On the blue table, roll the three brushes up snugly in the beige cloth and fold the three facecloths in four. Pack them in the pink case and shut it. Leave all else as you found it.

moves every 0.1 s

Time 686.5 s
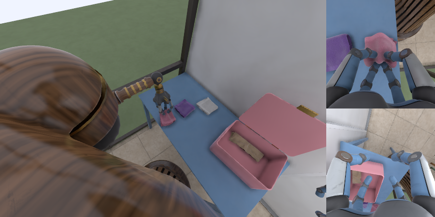C558 R670651223500600500401500483090t500445679i554500679m500554679r446500679e637538133 L503699369519591464468471410016t500527678i528502678m501491678r491501679e403637337 E535558

L506484497e503497507
L508482497498499499500e504496507
L508481498497499498500
L507481497497499498500
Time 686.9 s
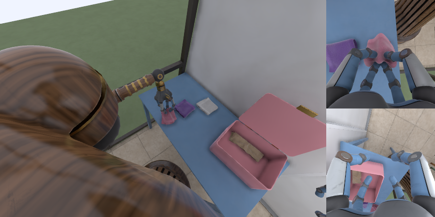C558 R670652223500600500401500483090t500445679i554500679m500554679r446500679e637538133 L507691368521589461468468411016t500527678i528502678m501491678r491501679e404636339 E535558

L507482497498499498500
L507482497498499498500
L507482497497500498500
L507482497497500498500
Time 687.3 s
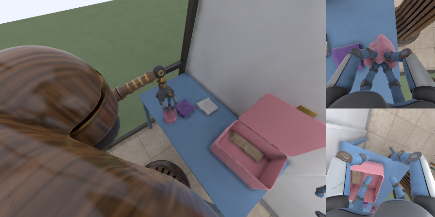C558 R670652223500600500401500483090t500445679i554500679m500554679r446500679e637538133 L510685367523588458469466411016t500527678i528502678m501491678r491501679e406636341 E535558

L507482497497499498500e504497507
L507481497497499498500e499490512
L507483497498499498500e496484515
L504489498e497489509
